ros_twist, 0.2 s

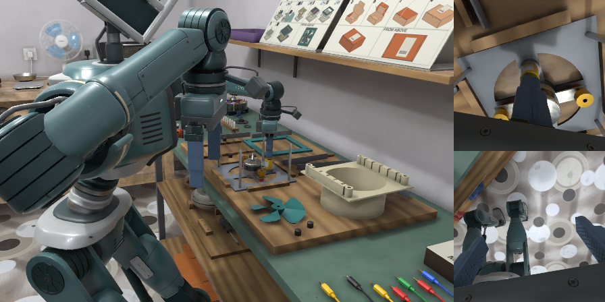R 299 -268 1099, 0 0 -100, 0 -100 0, 110. L 353 398 892, 0 1 -100, 3 -100 -1, 0. Base. Camera 441 -858 1333, -17 93 -33, 98 18 1

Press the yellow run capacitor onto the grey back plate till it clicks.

right_twist: {linear: {x: 0.000, y: 0.000, z: 0.000}, angular: {x: 0.00, y: 0.00, z: 0.00}}
right_gripper: {position: 0.110}
left_twist: {linear: {x: 0.000, y: 0.000, z: 0.000}, angular: {x: 0.00, y: 0.00, z: 0.00}}
left_gripper: {position: 0.000}
cmd_vel: {linear: {x: 0.000, y: 0.000}, angular: {z: 0.00}}
